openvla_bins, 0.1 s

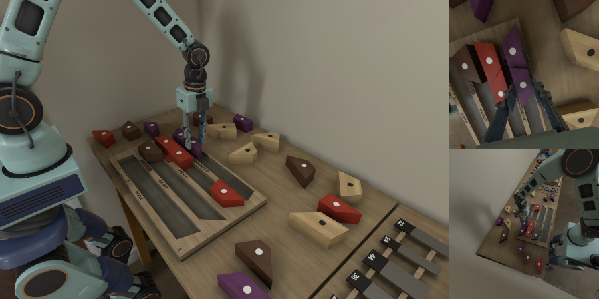R -100 -30 870, -7 83 55, 78 -30 55, 39. Base. Camera 537, -3 -82 -57

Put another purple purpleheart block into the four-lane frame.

127 130 129 131 129 126 55 128 128 128
